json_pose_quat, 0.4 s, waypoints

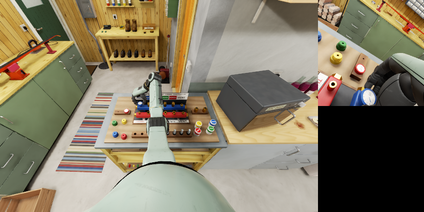R 713 239 996, -2 1 -100, 1 100 1, 31, tips 20 29 149, 31 79 150, 7 78 150, -14 51 68. Base. Head 7 49. Camera 104 8 1681, 65 8 -75, 12 -99 0
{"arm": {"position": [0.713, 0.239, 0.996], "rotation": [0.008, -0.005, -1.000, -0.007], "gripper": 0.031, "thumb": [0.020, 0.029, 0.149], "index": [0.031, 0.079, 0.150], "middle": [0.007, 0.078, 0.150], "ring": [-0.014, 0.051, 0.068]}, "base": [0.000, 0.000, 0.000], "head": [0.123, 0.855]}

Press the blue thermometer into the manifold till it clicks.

{"arm": {"position": [0.713, 0.239, 0.976], "rotation": [0.009, -0.005, -1.000, -0.005], "gripper": 0.017, "thumb": [0.023, 0.061, 0.139], "index": [0.028, 0.061, 0.145], "middle": [0.007, 0.064, 0.145], "ring": [-0.014, 0.051, 0.067]}, "base": [0.000, 0.000, 0.001], "head": [0.121, 0.855]}
